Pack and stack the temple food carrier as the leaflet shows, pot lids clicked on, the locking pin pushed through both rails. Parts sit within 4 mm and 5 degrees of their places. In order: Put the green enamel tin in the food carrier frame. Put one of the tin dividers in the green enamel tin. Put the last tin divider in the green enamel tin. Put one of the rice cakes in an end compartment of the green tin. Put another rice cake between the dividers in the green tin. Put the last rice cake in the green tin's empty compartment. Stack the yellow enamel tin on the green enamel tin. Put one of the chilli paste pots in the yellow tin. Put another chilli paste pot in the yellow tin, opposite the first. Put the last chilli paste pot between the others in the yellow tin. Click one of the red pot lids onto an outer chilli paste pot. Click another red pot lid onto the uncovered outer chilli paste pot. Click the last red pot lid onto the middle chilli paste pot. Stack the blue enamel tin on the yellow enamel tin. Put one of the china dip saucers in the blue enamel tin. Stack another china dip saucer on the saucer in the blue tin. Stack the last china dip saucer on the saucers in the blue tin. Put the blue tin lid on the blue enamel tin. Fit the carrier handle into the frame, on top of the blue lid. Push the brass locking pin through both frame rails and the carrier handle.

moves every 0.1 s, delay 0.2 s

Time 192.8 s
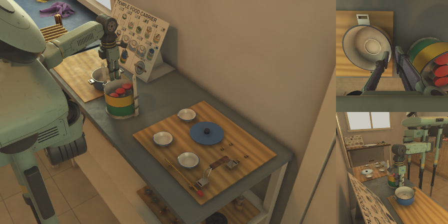C539 R437720587500600500560500420016e382668516

R500521500
R500516500
R500508500
hold
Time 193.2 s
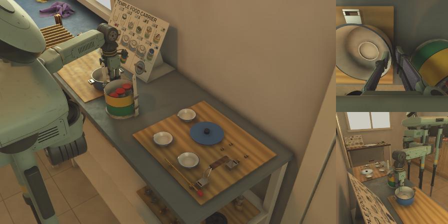C539 R437729587500600500559501420016e381672516

hold
R500500500500500500484
hold
hold
hold
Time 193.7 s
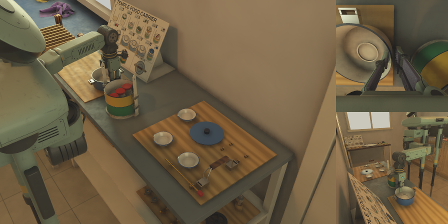C539 R437730587500600501559501420011e381672516

hold
hold
hold
hold
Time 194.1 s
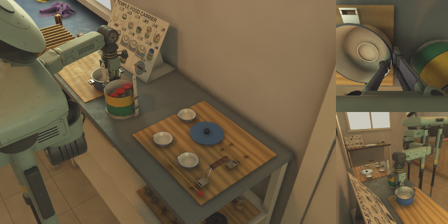C539 R437730587500600501560501420003e381672516

R500491500
R500482500
R500476500
R500472500
R500464500
